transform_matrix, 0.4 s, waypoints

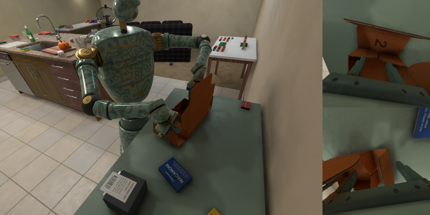R 579 -86 88, -2 43 -90, 17 -89 -43, 110. L 481 196 83, -2 -1 -100, 99 17 -3, 58. Base. Camera 960 -458 638, -62 50 -60, 65 76 -5
right matrix: 0.986 0.167 -0.020 0.579 0.159 -0.887 0.433 -0.086 0.054 -0.430 -0.901 0.088; gripper: 0.110
left matrix: -0.166 0.986 -0.024 0.481 0.986 0.166 -0.014 0.196 -0.010 -0.026 -1.000 0.083; gripper: 0.058
base: 0.000 0.000 0.000

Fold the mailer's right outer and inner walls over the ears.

right matrix: 0.986 0.167 -0.021 0.580 0.160 -0.888 0.432 -0.083 0.053 -0.429 -0.902 0.080
left matrix: -0.165 0.986 -0.035 0.481 0.986 0.165 -0.015 0.196 -0.009 -0.037 -0.999 0.075; gripper: 0.059
